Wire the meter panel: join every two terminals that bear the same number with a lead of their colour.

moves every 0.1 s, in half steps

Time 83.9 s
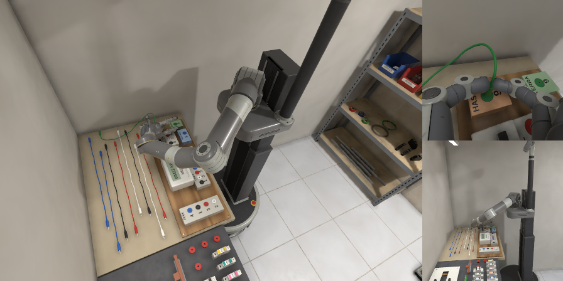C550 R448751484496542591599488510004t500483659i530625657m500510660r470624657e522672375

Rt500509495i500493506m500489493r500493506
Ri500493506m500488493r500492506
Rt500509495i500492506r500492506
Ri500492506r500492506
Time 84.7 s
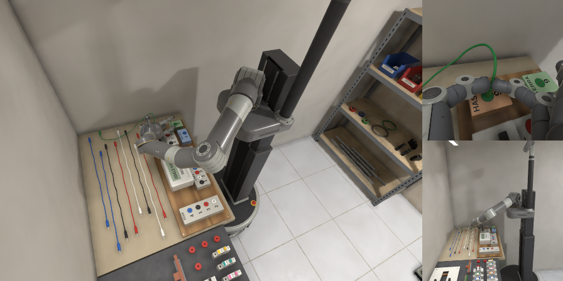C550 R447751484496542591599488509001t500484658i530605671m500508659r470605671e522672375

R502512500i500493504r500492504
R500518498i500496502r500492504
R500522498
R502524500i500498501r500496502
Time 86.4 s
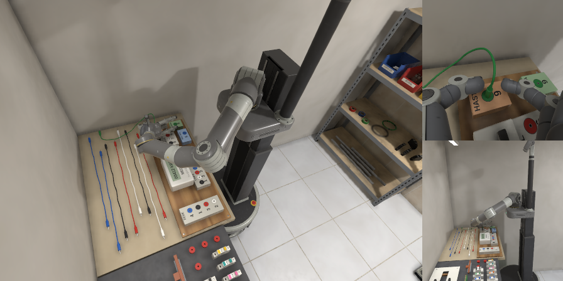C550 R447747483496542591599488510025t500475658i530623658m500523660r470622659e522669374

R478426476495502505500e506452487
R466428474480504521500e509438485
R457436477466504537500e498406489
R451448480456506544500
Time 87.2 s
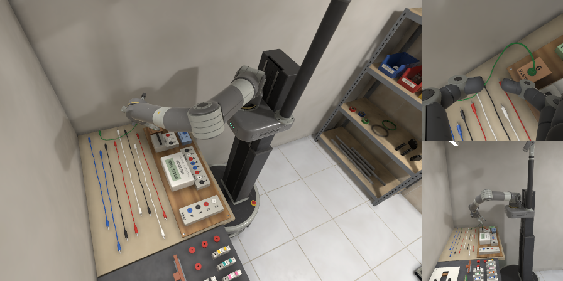C550 R427725473475576560592538489025t500475658i530624657m500523660r470624657e513625379

R437488488446526536500e434380593
R431494489446530532500
R429498488447534528500
R429502486449538526500
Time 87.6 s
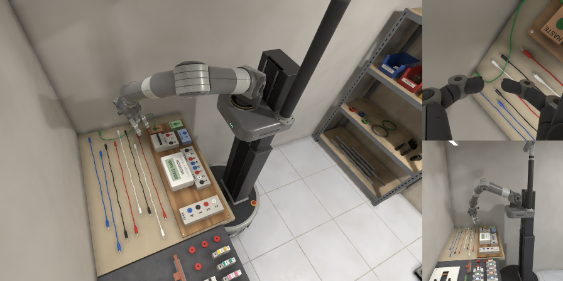C550 R412724470465588534573548451025t500475658i530624657m500523660r470624657e499604399

R427508486450540522500
R427518486452542519500
R427524486453544515500
R429532486456546511500
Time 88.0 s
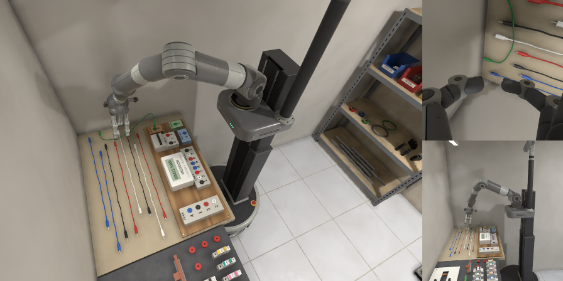C550 R398726468460590517548536420025t500475658i530624657m500523660r470624657e488602415

R431540487460548508500
R436552485465548506500
R439562486466546507500
R447574489469544505500
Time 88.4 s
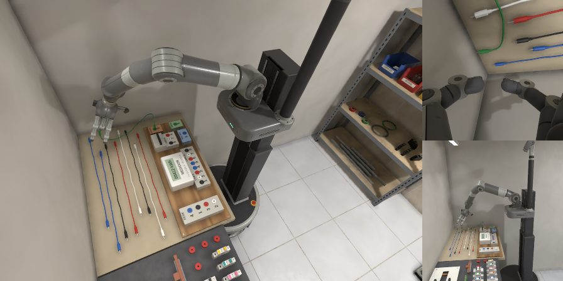C550 R383735465458591506511511401025t500475658i530624657m500523660r470624657e478613423

R457582491473540502500
R471584491484526501500
R483582491494510501500
R493568495498502500500
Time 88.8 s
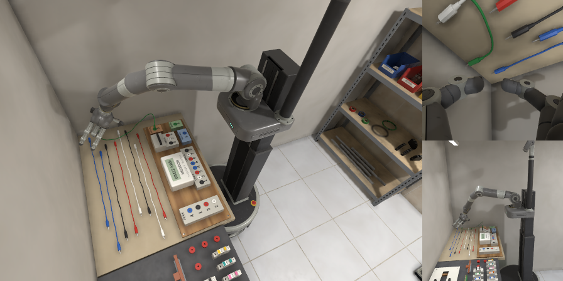C550 R374752464458591502486496401025t500475658i530624657m500523660r470624657e471629428

R498550498
R501528496
hold
hold
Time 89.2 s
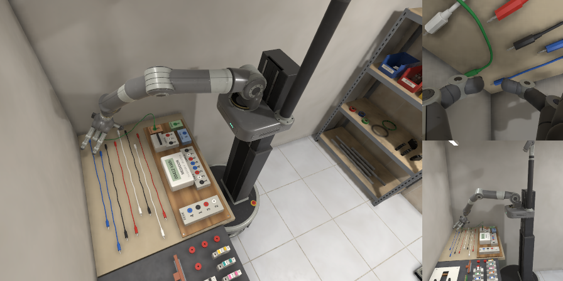C550 R373761463458591502486495401025t500475658i530624657m500523660r470624657e470634429

hold
hold
hold
R512516500498480502500
R522530500498462502500
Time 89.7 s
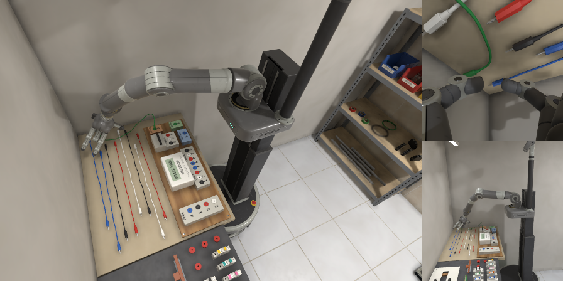C550 R373761463458591501488495401025t500475658i530624657m500523660r470624657e469633431

R520532503500472500500
R514530498
R509526495
R504520499
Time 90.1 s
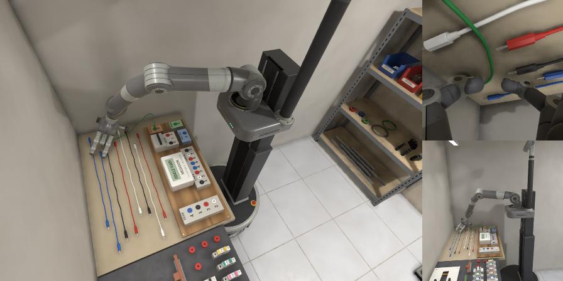C550 R377768462458591493504495400025t500475658i530625657m500523660r470624657e468635435

hold
Ri500502498
hold
R500502500i500499500
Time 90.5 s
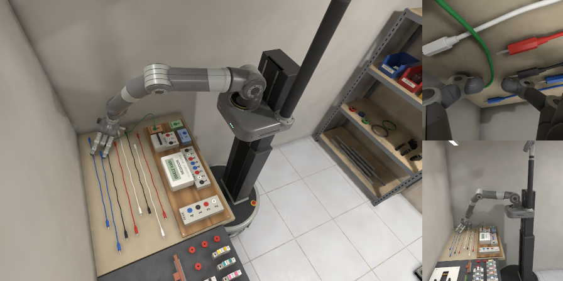C550 R377770463458590493504495400025t500475657i530625657m500523660r470624657e468636435

R500502500t500503500m500497500
Rt500505500m500495500
hold
Rm500495500
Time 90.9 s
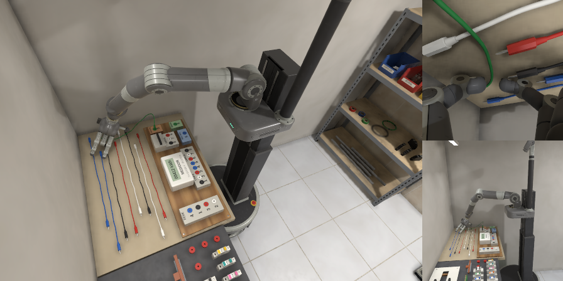C550 R378770462458591493504494400018t500478657i530623659m500520660r470624657e467636436

Rt500503500i500502498m500495500
Rm500495500
Rt500503500m500495500
Rt500504500m500495500
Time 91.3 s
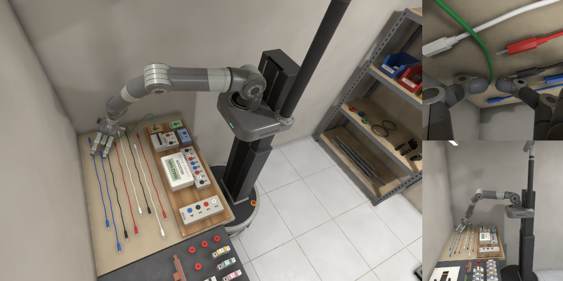C550 R378770462458591493504494400009t500481658i530623659m500514660r470624657e467636436

Rm500495500
Rt500504500m500495500
Rt500504500m500496500
Rt500504500
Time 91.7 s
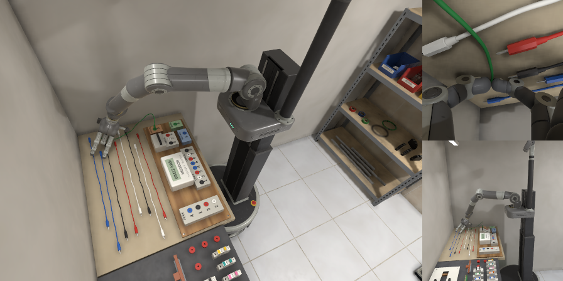C550 R378770462458591493504494400000t500485658i530623658m500508660r470624657e467636436

Rt500504500
Rt500505500m500495500
hold
Rt500500499m500499499
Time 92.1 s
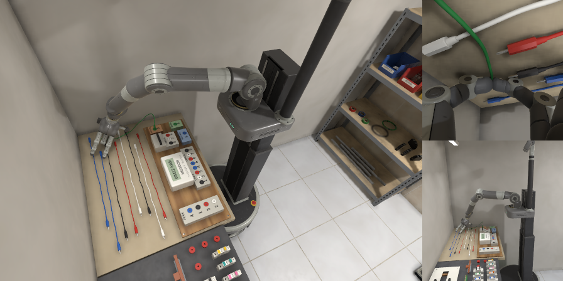C550 R378770462458591493504494400000t500488659i530623659m500507661r470624657e467636436

Rt500504497i500501499m500493496r500498502
Rt500507495i500497502m500488493r500494505
Rt500510494i500493506m500485490r500493506
Ri500490508m500485491r500492506
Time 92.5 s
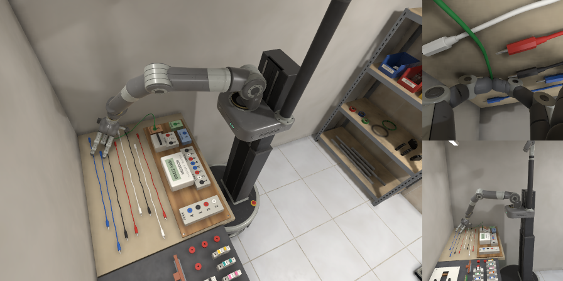C550 R378770462458591492504494400000t500488658i530621660m500507661r470620661e467636436

Ri500489508r500492506
R499498504i500489508r500492506
R499494506i500490508r500492505
R499488506r500492505
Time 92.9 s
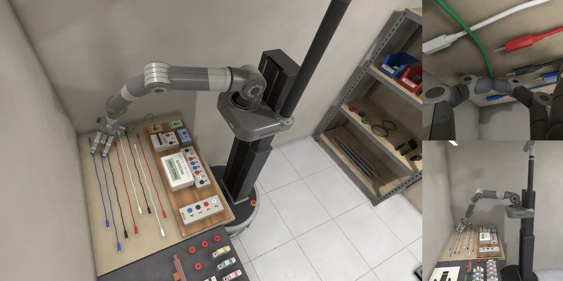C550 R378768462458591492504493400000t500488659i530613666m500507661r470610668e467635436

R499482504i500495504r500492505
R498472500r500492505
R498468498t500507496i500498501m500489493r500491504
R500480500t500505497m500492495r500494503
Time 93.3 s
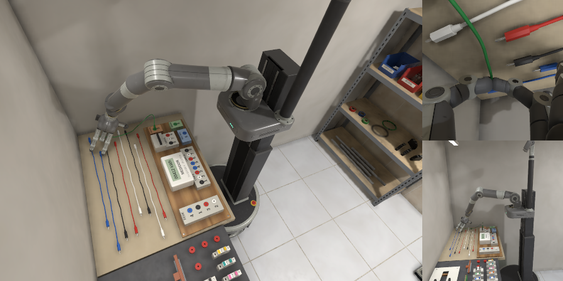C550 R378763462458591493504494400000t500488659i530608671m500507661r470600674e469631435

R500492502i500499501r500495502
Ri500497502
hold
R500498500t500506497i500500499m500491495
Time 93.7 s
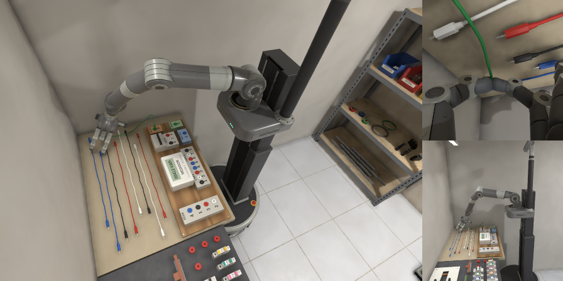C550 R377762463458591493504495400000t500488659i530605672m500507661r470595676e469630434

R501486496t500508495m500487492r500502499
R504472490500502500500t500509494i500499500m500486491r500501500
R512464478498506502500i500494503
R516464466494508501500i500492504r500499500
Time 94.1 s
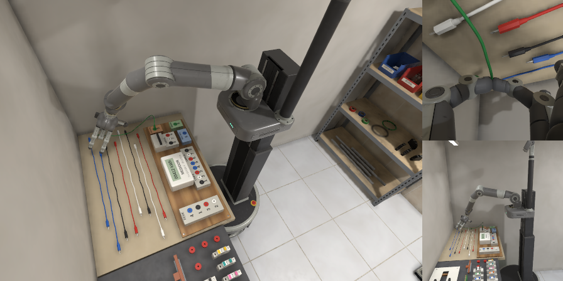C550 R379757460457590494502494400000t500488659i530603672m500507661r470596676e471625432

R515478468492504499500
R512494476492500499500i500495502r500499500
R506502487494498499500i500496502
hold
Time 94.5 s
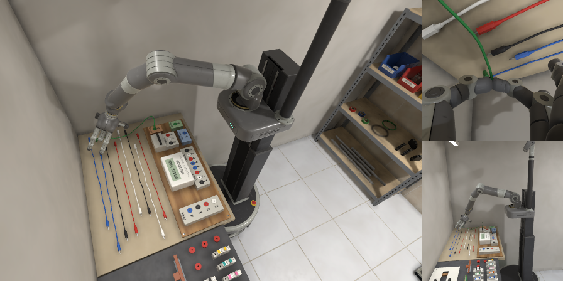C550 R381754455457590489501489401000t500488659i530596676m500507661r470595676e472621431

R500500498
hold
hold
hold
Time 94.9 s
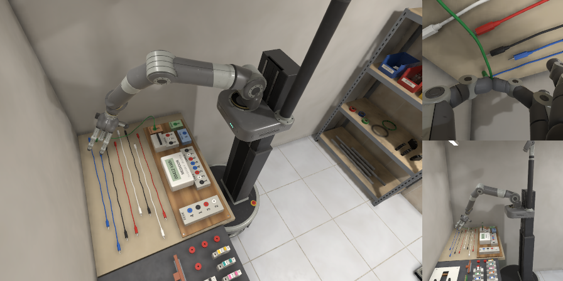C550 R381754454458590489501488401000t500488659i530594677m500507661r470595676e472621431

R508514501
R516526501
R518530501
R516528501
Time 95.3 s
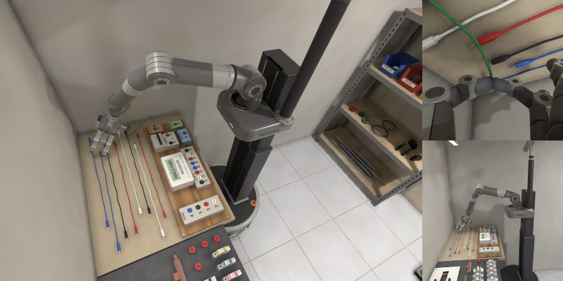C550 R383758454458590489501488401000t500488659i530594677m500507661r470595676e471622432

R518530501
R518532501
R518532501
R516528501e497518495
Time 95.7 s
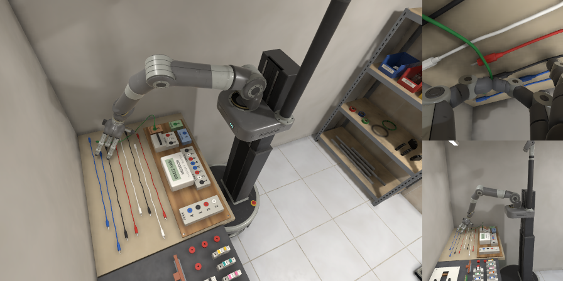C550 R388766455458590489501488401000t500488659i530595676m500507661r470595676e470626432

R510516500e499512494
Rt500511493m500483489e501508492
R505510497502498498500t500513492m500481487
Rt500514490m500478484
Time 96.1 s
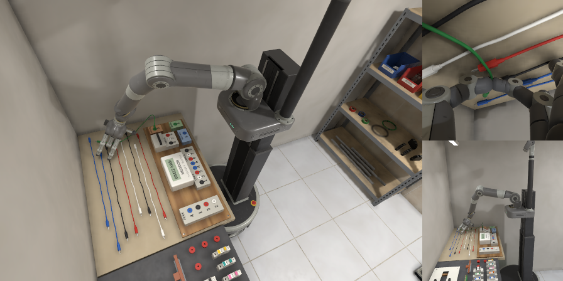C550 R389767455458590487500486401000t500489659i530597675m500507661r470595676e470627433

Rt500516489m500476482
Rt500517488m500473480
Rt500518487m500472478
hold
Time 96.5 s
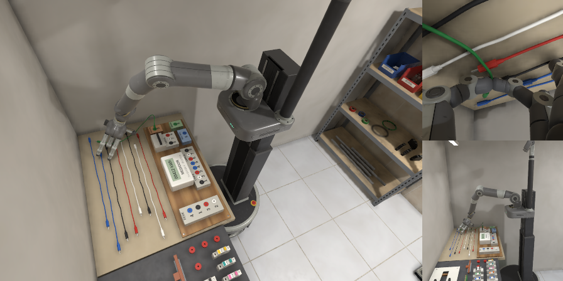C550 R389767455458590487500486401000t500489659i530597675m500507661r470595676e470627433

Ri500498501m500473479
Rt500511491i500505497m500482485r500508497
Rt500497497i500517490m500500495r500520489
Rt500487501i500523485m500514499r500526483
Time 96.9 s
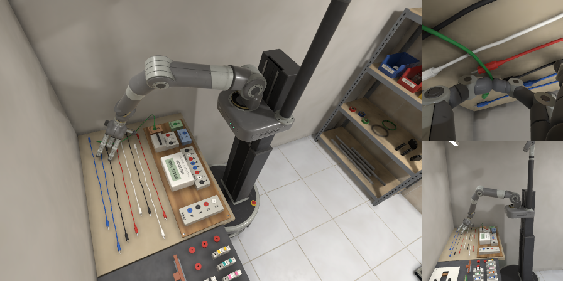C550 R389768455458590488500486401000t500487657i530608669m500508659r470609669e470627433

Rt500486501i500520486m500517500r500521485
Rt500488501i500513490
Rt500495500i500506495m500506501
Rm500501500
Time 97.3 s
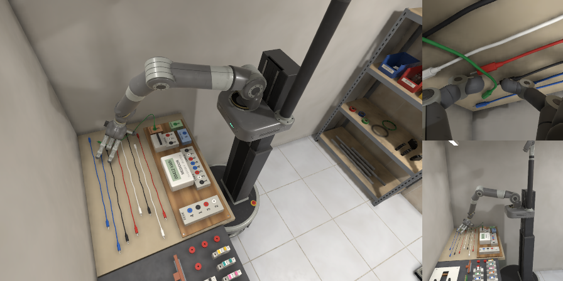C550 R389768454458590489501488401025t500475658i530625657m500523660r470625657e470627432

hold
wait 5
R500498500
R500488500
R498478500
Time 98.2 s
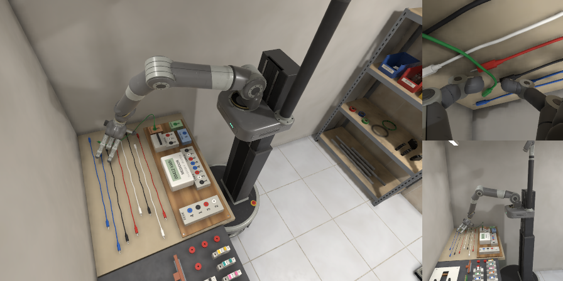C550 R389767454458590489501488401025t500475658i530625657m500523660r470625657e470626431

R484480501
R467484501
R457488501
R458488499
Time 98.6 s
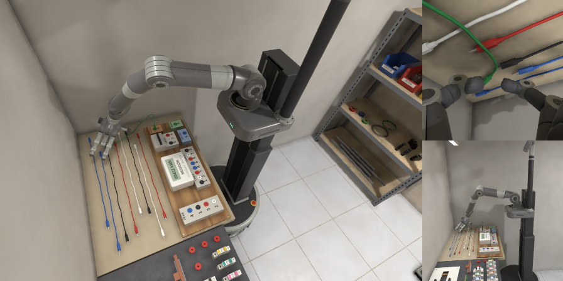C550 R381763455458590489501488401025t500475658i530625657m500523660r470625657e470626433

R460488499
R464488498
R478492498
R492498501
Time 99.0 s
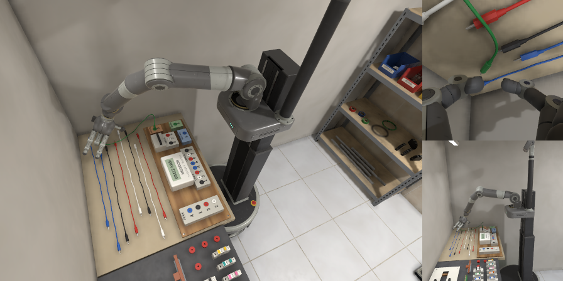C550 R375761454458590489501488401025t500475658i530625657m500523660r470625657e469629433

R500500500
hold
hold
hold
R499514504497508495500
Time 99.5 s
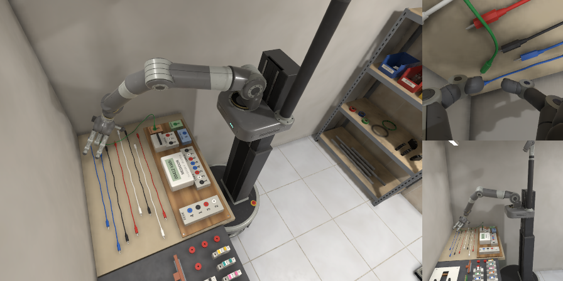C550 R375761454458590489501488401025t500475658i530625657m500523660r470625657e469629433

R499528508493516491500
R497532508495510493500
R497528504
R500522502
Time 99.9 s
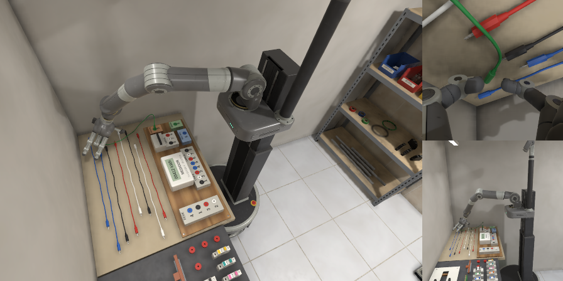C550 R375767456461592489493485401025t500475658i530625657m500523660r470625657e468636435

R502516500
R500508500
hold
hold
Rt500506500m500495500
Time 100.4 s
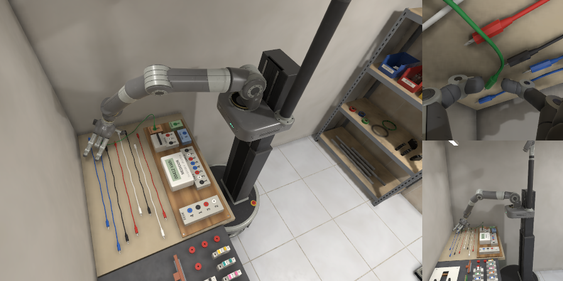C550 R375769456461592489493485401025t500475658i530625657m500523660r470625657e467637436

hold
Rm500495500
Rt500503500m500495500
Rt500503500m500495500
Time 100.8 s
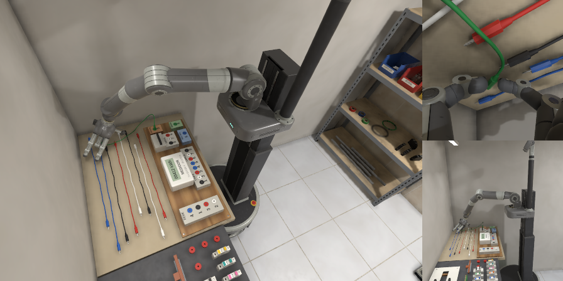C550 R375769456461591489493485401013t500481658i530625657m500517660r470625657e467638436

Rt500503500m500495500
Rt500504500m500495500
Rt500504500m500495500
Rt500501498i500499501m500498498
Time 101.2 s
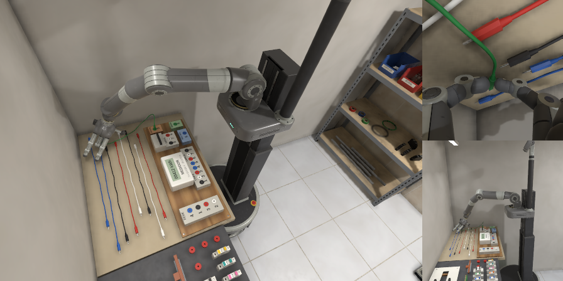C550 R375769456461591489493485401005t500484659i530625657m500512661r470625657e467637436

Rt500503497i500495504m500494496r500496503
Rt500505495i500493506m500490493r500492507
Rt500506496i500493506r500493506
Rt500508496i500492506m500489494r500492506
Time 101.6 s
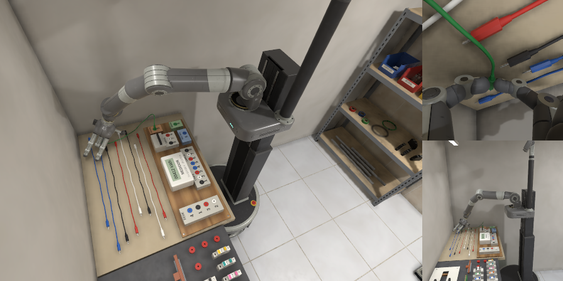C550 R375769456461591489493485401005t500483658i530619662m500512659r470619662e467638436

Rt500506497i500492506m500491496r500492506
Rt500504498i500492506m500495498r500492506
Ri500492505r500492505
Ri500492505
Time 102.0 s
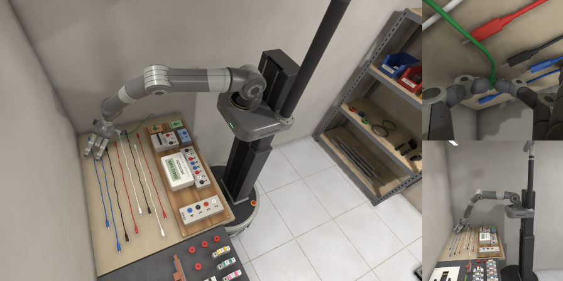C550 R375769456461591489493485401005t500484658i530609669m500512660r470609670e467638436

Ri500494504
Ri500493504r500495503
Ri500496502m500493497r500494503
R500498500500502500500t500505497m500492496
